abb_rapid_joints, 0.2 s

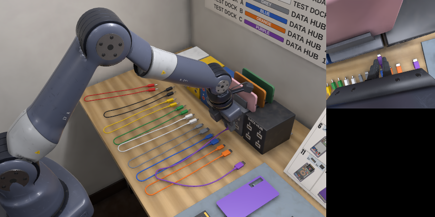R joints 25 54 69 3 41 -8, 613 -251 59, 27 -9 -96, -33 -95 0, 12. Torso joints 488. Camera -18 -600 771, 53 54 -66, 65 -75 -9
MoveAbsJ [25.1,54.2,68.5,2.7,41.0,-7.8], vmax, fine, tool0;
g_MoveTo 11.9;
Set_torso [488.2];

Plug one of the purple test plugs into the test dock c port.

MoveAbsJ [24.6,56.2,68.0,2.7,39.4,-7.8], vmax, fine, tool0;
g_MoveTo 0.3;
